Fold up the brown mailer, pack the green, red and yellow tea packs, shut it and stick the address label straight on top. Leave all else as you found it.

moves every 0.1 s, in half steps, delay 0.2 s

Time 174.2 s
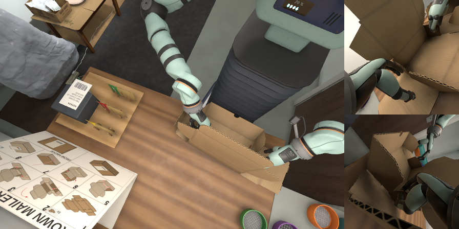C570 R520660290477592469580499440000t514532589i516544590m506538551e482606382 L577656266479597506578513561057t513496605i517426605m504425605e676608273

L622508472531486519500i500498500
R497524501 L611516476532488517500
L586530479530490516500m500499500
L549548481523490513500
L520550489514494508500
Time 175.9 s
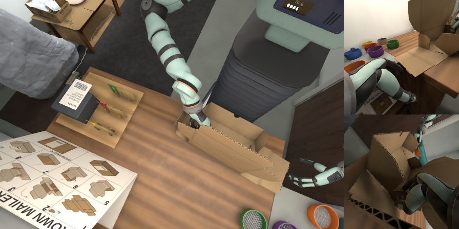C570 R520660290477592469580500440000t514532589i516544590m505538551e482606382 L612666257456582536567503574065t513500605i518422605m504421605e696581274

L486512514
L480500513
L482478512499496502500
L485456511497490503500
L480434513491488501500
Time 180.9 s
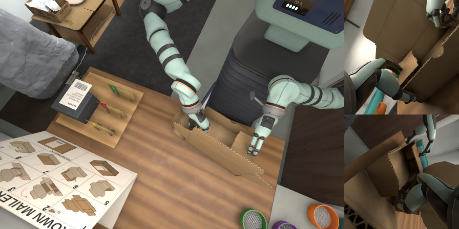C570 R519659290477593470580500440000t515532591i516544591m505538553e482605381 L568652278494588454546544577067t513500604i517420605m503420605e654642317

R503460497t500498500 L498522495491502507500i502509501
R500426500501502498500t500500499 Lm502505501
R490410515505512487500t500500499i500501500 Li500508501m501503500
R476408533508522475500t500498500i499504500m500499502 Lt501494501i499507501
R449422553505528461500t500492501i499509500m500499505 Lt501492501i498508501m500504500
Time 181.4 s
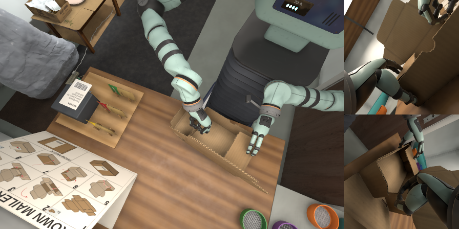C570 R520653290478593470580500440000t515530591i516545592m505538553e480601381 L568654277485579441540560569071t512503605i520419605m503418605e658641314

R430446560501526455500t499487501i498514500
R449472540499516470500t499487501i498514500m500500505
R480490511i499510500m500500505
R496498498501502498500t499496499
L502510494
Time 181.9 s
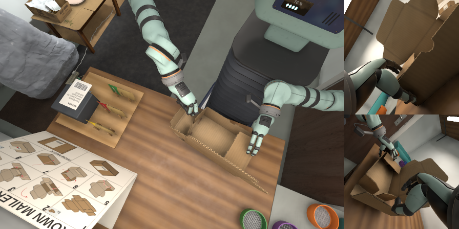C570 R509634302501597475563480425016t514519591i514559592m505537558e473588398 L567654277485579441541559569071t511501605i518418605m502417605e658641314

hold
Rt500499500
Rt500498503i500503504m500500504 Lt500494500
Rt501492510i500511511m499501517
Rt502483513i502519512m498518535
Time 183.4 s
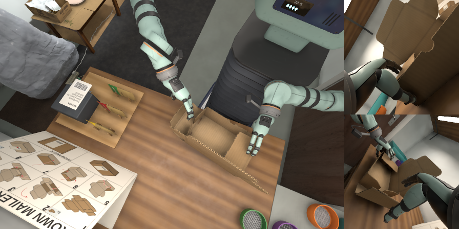C570 R506634305505596473557475422081t513491604i518588605m503588605e473587404 L568654277485579441541559569071t511501604i518418605m502417604e658641314

R475578529469526476500t500503500i500498500m500496500
R507580499471520482500t500509501i500496500m500497500 Lt500495501i501509501
R529550475476510486500t500497499i500503499
R542516461480498492500t500499499i500498499m500495500
R541500458481486492500t500498498
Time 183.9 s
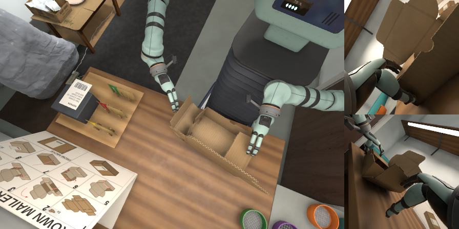C570 R498650316519582447530443423070t513499606i518580606m503582605e491610425 L567654277485579441541559569070t511500604i518418604m502417605e658641314

R537494461481480492500t500501499i500497500m500495500
R532494463482476491500t500503499i500496500m500496500
R532496463486474492500t499504500i500495500m500495500
R531494465493472497500t500505500
R528492468502472501500t500506500m500498500
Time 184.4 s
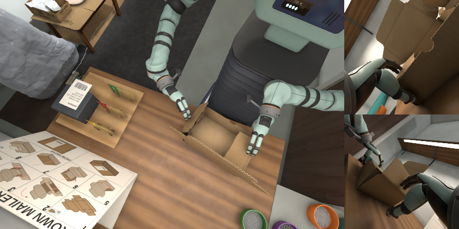C570 R509651305536568436533427441063t513501604i517576605m503576605e501625415 L568654277485579441541559569070t511500605i518418604m502417605e658641314

R527492470508474507500t501517499i500490500m500495499e463478448
R527492470509474515500t502530495i500482498m500490498
R526494472510474519500t502534492i500477496m500486498
R526498474511478522500t499490501i501505500m500501501
R524502477515482532500i501513502
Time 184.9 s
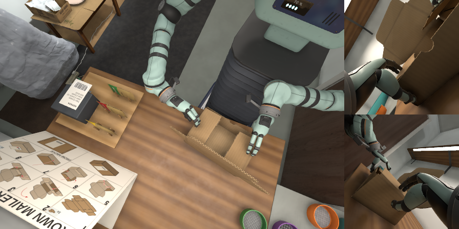C570 R517649297547572449552431450027t514525602i517562605m503566604e495623400 L568654277485579441541559569070t511501605i518418604m502417605e658641314

R521504480519488542500t498474503i501516501
R514502486521496545500t499487500i501509500m500503500
R509502493518500542500t500497500i501504500m500501500
R505500498509500525500i500498500
R503498499503500510500t500502500i499495500
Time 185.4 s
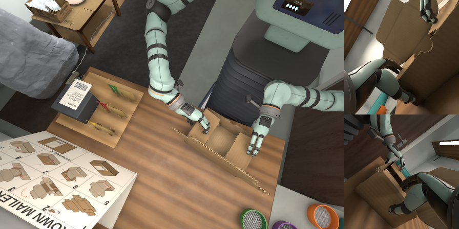C570 R521651293528590465575457449052t512507604i518573605m503570605e486613389 L568654277485579441541559570070t510500605i518418604m502416604e658641314

Rt500502500
hold
Ri500497500
R500500500i500497500
R499500497502500501500t500503500i500498500m500499500
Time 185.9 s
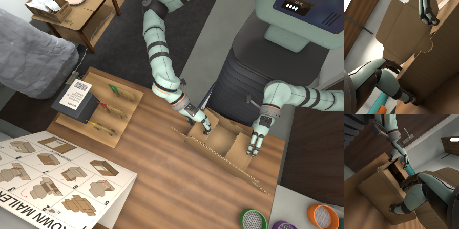C570 R521651293517593469579468447050t512509604i518571605m503570605e483609387 L568654277485579441541559570070t510500605i518418604m502416604e658641314

R501500492503502503500t501507500i500496500m500498500
R502506490505504515500i500496500
R504520495505506530500t500506500i500495500m500497500
R505528498503508540500t500505500i500494500m500497500
R504530500502510544500t500505499i500495500m500496500
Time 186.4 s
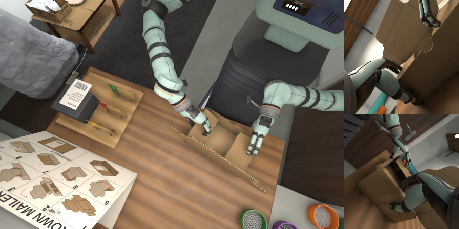C570 R521653292509595471580476445042t513514604i518569605m503568605e482608386 L568654277485579441541559570070t510500605i518418604m502416604e658641314

R504528502498510542500t500506499i500496500m500496500
R503524503493510538500t500507499i500495500m500496500
R501516503490508530500t501508499i500495499m500496499 Lt502496500
R498508504487504523500t501509499i500494499m500496499
R498506506482498512500t501509498i500493499m500496499
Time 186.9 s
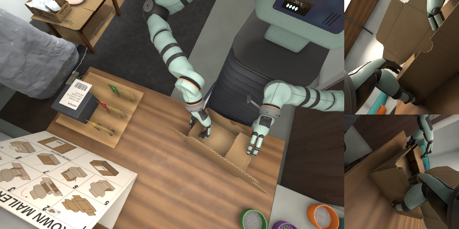C570 R521660292471591470578504438031t512519604i518563605m503563605e484609383 L568654277485579441541559570070t510500605i518418604m502416604e658641314

R496504505480494503500t502509498i500492499
R493502506478490495500t502510498i499491499m500496500
R493502508478486491500t502510498i499490498 Lt502496501
R493502508480484490500t502511497i499488497m500495499
R491500505486486488500t503512497i500487497m500494498 Lt502497501
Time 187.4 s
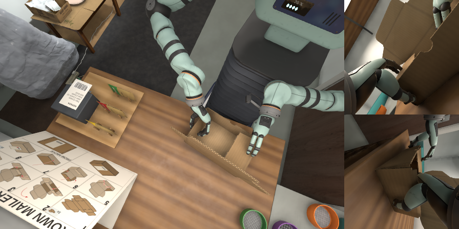C570 R520660293470583453581496442024t512524603i518561605m503559605e485612390 L568654277485579441541559569070t511500604i518418604m502416604e658641314

R491500505490488487500i500487497m500494498
R491500505491490490500t503512497i500487497m500494498 Lt502496500
R489500506494494493500t502514496i500487496m501494498
Rt502516495i499487496 Lt500496500m500506501
Rt502517494i499487496m500494498
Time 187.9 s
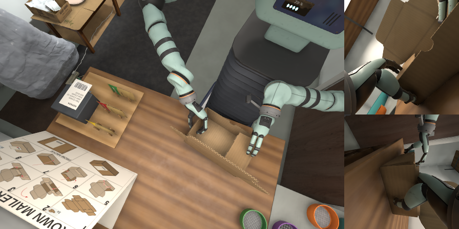C570 R519660294483579441586482452018t513526603i518557605m503556604e480604392 L568654277485580441541559570070t513500605i519418604m503416604e658641314

Rt502517494i499486496m500493498
R497502501496498498500
Rt503519493i500485495m500493498 Lt498497501
Rt503521492i499484495m500492498
R497502501499498502500t503522491i499484494m500492497 Lm501506501
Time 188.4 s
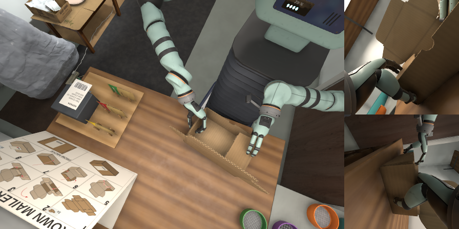C570 R518660294484579441585481452014t513527603i518555605m504554604e479603392 L568654277485580441541559570070t513500604i519418604m502416605e658641314

R497502501501498507500t503523490i499483493m500491496 L501512498t499496500m501507501
R497504501503498510500t503525489i500482493
R497504501504498510500 Lm501508501
R497502501506498511500t504525489i499482493m501491497 L500512496t499497500i500510502
R499502502506498511500t504526488i498482492m501491496 Lm501507501
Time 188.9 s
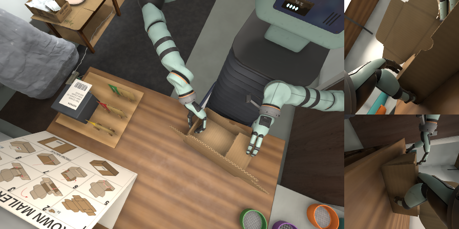C570 R518660294480580443586487451011t513529603i518553604m503552604e480604392 L568654277485579441541559569070t512499605i519418604m502415605e658641314

R500502500503498510500t504526487i497481492m501490496 Lt501495501i499509502m501506501
R500502500500498504500t504527486i496482492 Li499509501
hold
Rt504528485i494482491m500492496 Lm501507501
hold
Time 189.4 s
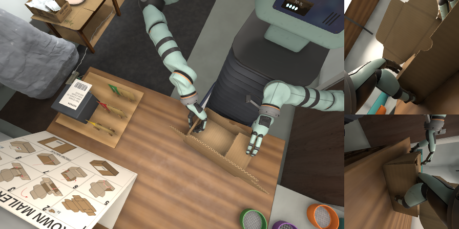C570 R518660294474581448587496451004t513532603i522548604m504548603e480605391 L567655277485579441541560569070t511499605i518417605m502415605e658641314

Lt501496500
hold
R500504500499500502500t505523489i497485493m500494497
R503510499501508503500t504517493i498489495m500496498
R503516499500514504500t504513495i499492497
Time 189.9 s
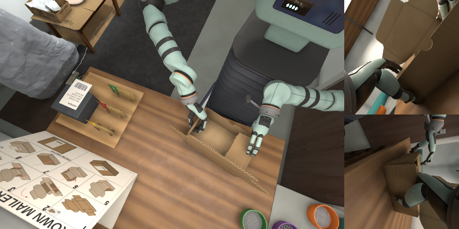C570 R518660294474581448587496451003t513532603i519548604m504548603e480605391 L567655277485579441541559569070t512499605i518417604m502415605e658641314

R501522498500514504500t504511496i501494498m500497499
R501524498500512504500t503510496i500495498m500499500
R499526497501510503500t503509497i500496499 Lt500497501
R497528497501506503500t503509498i500497499
R496528498t504508498i500498499
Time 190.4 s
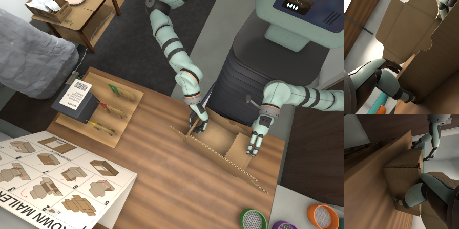C570 R518662295466581452581499441005t510531603i517548604m503549604e485612393 L568655277485579441541559569069t512498605i518417604m502415605e658641314

Rm501500500
Lt500497500
Rt504508498i500498500
hold
Rt504507498i500498500 Li500510501
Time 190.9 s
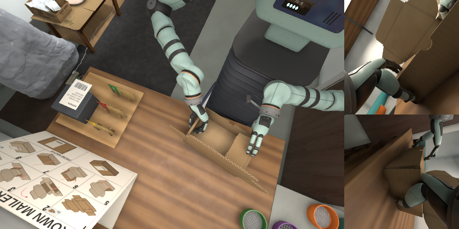C570 R518663295466582454580500440006t510530603i517548604m504549604e486613392 L568655277485579441541559569069t512498605i518417605m502415605e658641314

Rm499500500
Lt499498500
Li500509501
R493520495509498493500 L499494491526508489500
R490520492531498478500 L497468486559522476500e482500482
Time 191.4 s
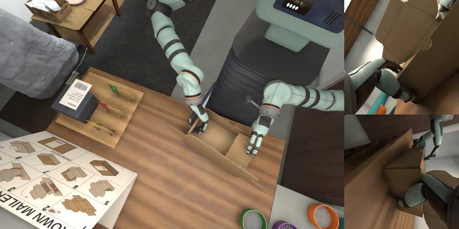C570 R518663295466582455580500439006t510530604i517548604m503549604e486613392 L568655277485579441541559569068t511498605i518418605m502415605e658641314

R489516491531500478500 L493456480578536467500t502497500i499507501e447502481
R491516494515500489500 L486460475580548461500t502496500i499506500m501506500
Ri501499500 L486470477561566466500t502494500i500505500m501506500e427484440
L492482477529586482500t501492500i500505500m501505500e497464400
L499492470509596493500i500505500m500504500e533454397
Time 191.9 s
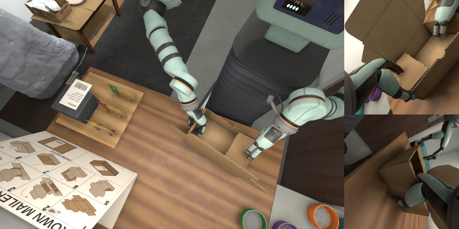C570 R518663294478593469580499440007t511529604i517547603m503549604e481605385 L566647275500600495572503569058t513495605i517427605m503422605e647641310

L504498465503600499500t500494499i500504500m500505500e529452412
L502500468501584503500t499505499i500496500m500502500e515462437
L499500480501544503500i500494500e504482469
Li500493500
Li500495499
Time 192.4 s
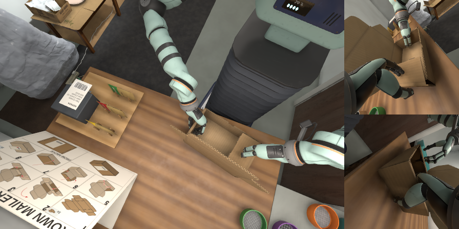C570 R518663294478593469580499440007t512529604i517547603m503549604e481605385 L566646268504600500600496495047t513490604i518431605m504428605e649631288

R500498500500500500500 L500498500500500500500
Li500497500
hold
Rt501507498m500498499 Li500499500
Ri500497499 Li500501500
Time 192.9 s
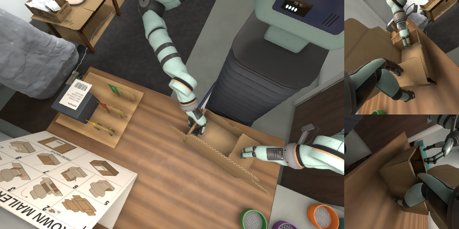C570 R518663294478593469580498440006t512530604i518548604m503550604e481605385 L566646267504600500600496493055t512494604i518425605m504428605e650630286

hold
R499506502m501498500 L500502494502520505500i501502501
R498512506502500501500 L499508480504554517500i501503501e495490485
R496516505504498502500 L497514475509566541500e495502502
R496516505 L494522483520552567500e494524536
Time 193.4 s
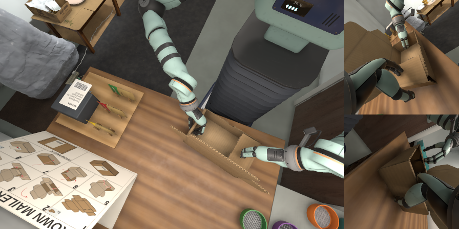C570 R518663294478592469580498440006t512530604i518548604m504549604e481605385 L566646266501600501598499481055t512494604i518425605m504428605e650630286

L490522494518530563500i500502500e488530545
L483514506500514537500i499501500m500500501
L481506510492506514500
L489502506494502504500
R496516505 L497500503
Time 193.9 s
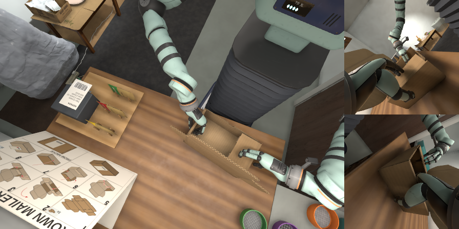C570 R518663294478593469580499441006t512530604i517548604m504549605e481605385 L562650264461591514577541451054t512494604i518428606m504427605e648633292

Li500500499
hold
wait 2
L501498503i500499500m500500499
hold
hold
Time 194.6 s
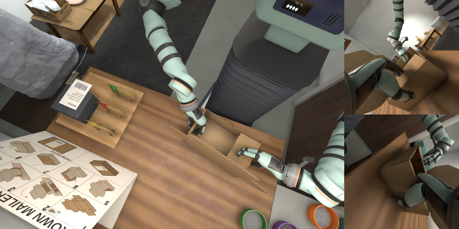C570 R518663294479593469580499441006t512530604i517548603m504549605e481605385 L561650265460591513576541450054t512494604i518428605m504427606e647634293

hold
L488494502497504497500t500498500i500502500m500501500
L479490504491508494500t500496500i500504500m500503500
L483498504487506490500t500495500m500501500
L493510501481500488500t501487499i500508500m500504500
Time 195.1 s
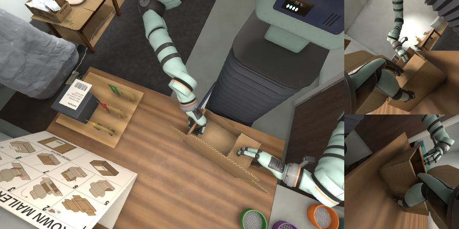C570 R518663294478593469580499441006t512530604i517548603m504549605e481605385 L561650265461591512576540448054t512494604i517428605m504428605e646634292

L498522504472494484500t502476496i500515498m500507499
L498530506464492483500t503467491i500522496m500511498
L498532506461492484500t503474493i500516497m500508499e497518533
L494534509460492486500t503477494i500514497m500508499
L492532510461490491500t503487497i500506499m500502500
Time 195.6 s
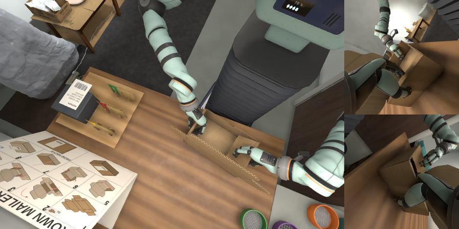C570 R518663294478593469580499441006t512530604i517548603m504549605e481605385 L560654265473596491580517443031t512481603i518439604m504436604e646634292

R497514503502500501500 L495528507465492496500t503493499i500499501m500499501
L500522504472496504500t503496500i500496501m500496501
L504514502479498509500i500499501
L505508498489504517500t503488497i500506499m500501500
L508504497495510522500t503482494i500512497m500504499
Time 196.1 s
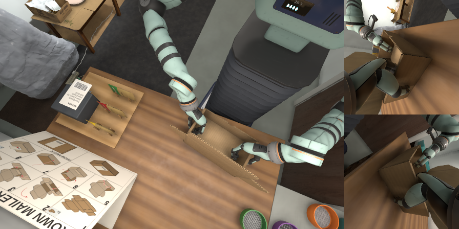C570 R518664294478592469580499440006t512529604i517547603m504548604e481605385 L560660265480588458585494447023t511478603i518443604m504440604e647639303

L509502495501514524500t504476491i499517494m500507498
L509502495504516523500i499519494
L509500495505514519500t504474489i499524491m500509498
L507500494507512514500i500525491m500510498
L507498494508510512500i502526490m500511497
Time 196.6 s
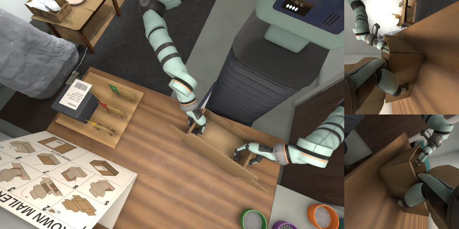C570 R518664294478593469580499440006t512529604i517547603m504548604e481605385 L561660264460581457580508440018t512473602i517442604m503443603e655639305

L507498494507508509500t504476489
L503498497504504506500t503477489i502517492m501506498
Li503518492
Lt503477489i501520491m501507498
Li497519491
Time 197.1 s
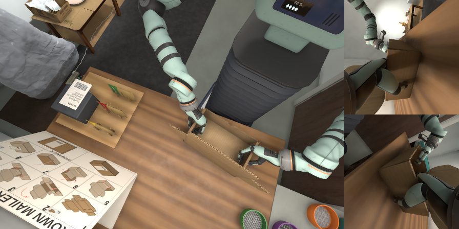C570 R518664294478593469580499440006t512529604i517547603m504548604e481605385 L562660263449579465574519435004t512467601i515451603m503450602e658638303

hold
hold
L502508501495494491500t501479490i497516493
L499516502489488485500t500485494i497512495m499505498e488508519
L498520504488486482500t500490497i497510496m499504499
R497516503 L497524501490486481500t501494498i499508497m500503499
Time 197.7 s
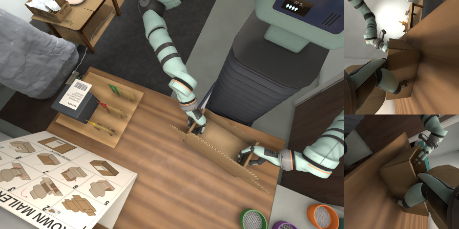C570 R518664294478593469580499440006t512529604i517547603m504548604e481605385 L562660263451579463575517437003t512466602i520451604m504449603e658638304

L498526499492488484500t504493498i500506498m500501500
L499524497493492491500t505494498i500505499
L500526496496496494500t504495499i500504499
L500524496t504495499m500501500
Li500505499
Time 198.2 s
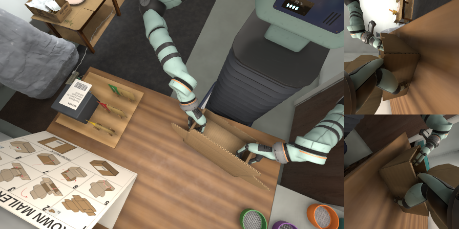C570 R518664294478592469580499440006t512529604i517547603m504548604e481605385 L562662264466581452583502445005t510468602i518450604m503449604e654640308

L500522496
hold
Lm500501500
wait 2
R497506501504502502500t501504499i500499500 L497520492518500488500m500501500
R497496501t500499500i500499500m500499500 L495518491537502474500
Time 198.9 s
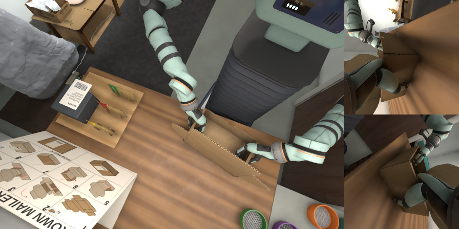C570 R518664294478592469580499440006t511529604i517547603m504548604e481605385 L562663264468582453584501445006t510469603i518451605m503449604e654640307

R498496499i500501500m500501500 L495514491525502480500i500503499
Rt500498500m500501500 L500514496507500492500
Rt500497500i500502500m500502500
Rt500497500i500502500m500503500
Rt501492501i500510501m500509500
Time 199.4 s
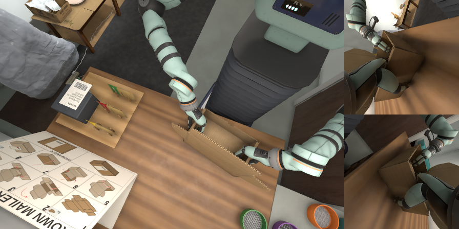C570 R518663294477593470580500440009t511528604i517549604m504550605e481605385 L562664264479593469583500445006t512470603i517453604m503450604e649637298

Rt501492501i500513501
Ri500510501m500506500
Ri500503500
Ri500499500m500502500
R503494499
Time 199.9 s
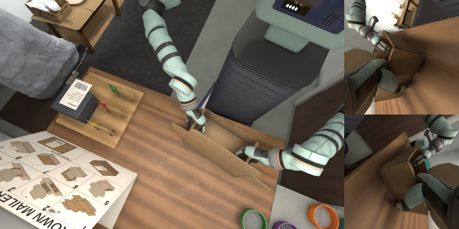C570 R517663294477593470580500440028t512520605i517562605m504559605e481605385 L562664264479593469583500445006t512470603i517453603m503450604e649637299

R506468500
R510438502501502498500 L502514496
R512416503507504494500
R503404508510510491500t501504499i501498500m499498500
R465406527508532490500i500496500m499496500
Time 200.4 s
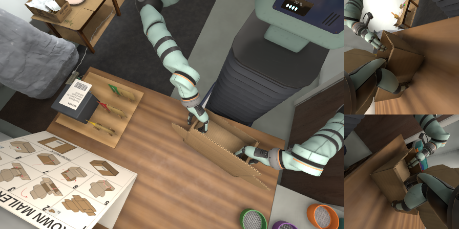C570 R519654295478593471579500439030t512518605i517561605m504561605e479602385 L562664264479592469583500445006t512470603i517452603m503450604e649637298

R422416548506552491500t500501500i500501500m499500500
R392446560503562493500t500504500i500499500m500499500
R376478560503564493500t500500501i500499500m500498500
R370494555503562493500t500502500m501498500
R366498549503562493500t500506498i500495499m500497499
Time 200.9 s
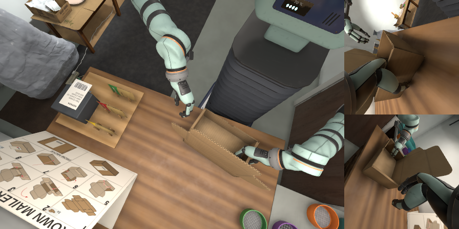C570 R505635305477596483554498416025t513522604i518559605m503559605e472585397 L562664264479592469583501445006t512470603i517452603m503450604e649637298

R363498546502562494500t500501500i500501500m501500500
R363498544502562494500t500498500i500500501m500500501
R372504543502560494500m500500501
R383514543502556496500
R408524540502546496500i500499500
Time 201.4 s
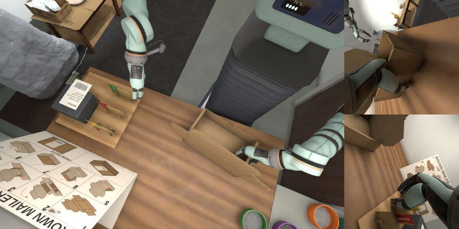C570 R468634319480598499498498400020t513524604i518557605m504557605e473574414 L562664264479592469583500445006t512470603i517452603m503450604e649637298

R436530535503536499500
R468520520502520501500
R491506505
hold
hold
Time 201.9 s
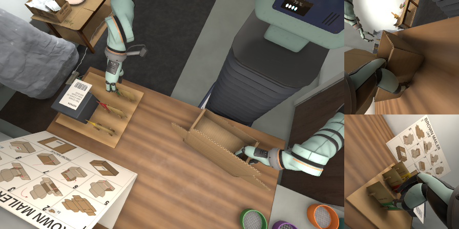C570 R447640329484599507461500408022t513522604i518557606m503557606e474574417 L562664264479592468583500445006t512470603i517453603m503450604e649637298

hold
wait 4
R501522498t500501501i500499500m500499500
R501544498t500502501i500497500m500497500
R499548497t500502499i500497499m500498499
R501542498t501507498i500494499m500496499
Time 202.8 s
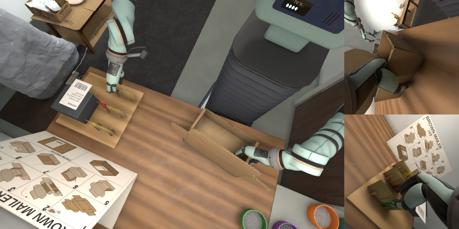C570 R447644329484598507461500408021t513522605i518556606m503556606e474575417 L562664264479592468583500445006t512470603i517453603m503450604e649637298

R503524499t500502500i500499500m500499500
hold
R501498498
Rt500501500i500497500m500497500
Rt500505500i500495500m500495500
Ri500495500m500495500
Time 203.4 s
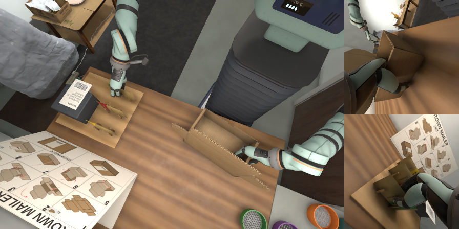C570 R446651330484598507461500408015t513526605i518553605m503553605e474581415 L562664264479592469583500445006t512470603i517453603m503450604e649637298

Rt500503500i500494500m500495500
Rt500503499i500498499m500499499
Rt500508497i500496498m500499498
Rt501512496i500494497m500498498
hold
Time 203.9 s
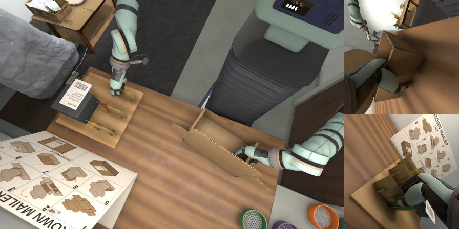C570 R446651329484598507461500408008t513527605i518548606m503548606e474581415 L562664264479592468583500445006t512470603i517453603m503450604e649637298

Ri499493498m500496499
hold
hold
hold
R501482498
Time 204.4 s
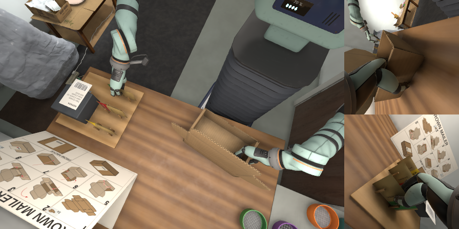C570 R446651330484598507461500408006t513530604i517548605m503548605e474581415 L562664264479592468583500445006t512470603i517453603m503450604e649637298

R501462498
R503440499
R506424496500498500500
R525414491498488499500
R551412482496476498500
